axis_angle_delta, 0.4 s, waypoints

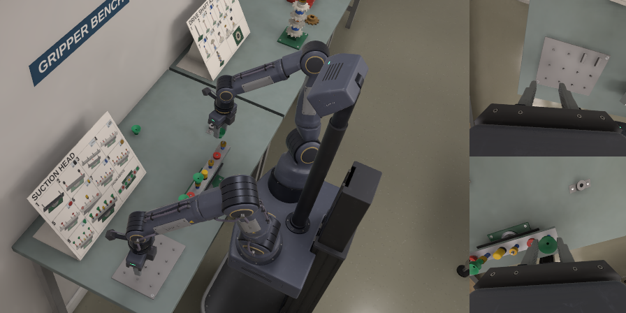R 369 -157 170, 0 -1 -100, -20 -98 1, 36. L 347 428 134, 0 0 -100, 17 -98 0, 45. Base. Camera -67 1016 1571, 19 -60 -77, -90 -43 12

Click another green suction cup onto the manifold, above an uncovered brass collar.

right position: -1.7 8.8 1.0; rotation: 0.22 -0.97 -0.08 0.4; gripper: 2.7
left position: 0.0 0.0 0.0
base: 0.0 0.0 0.0
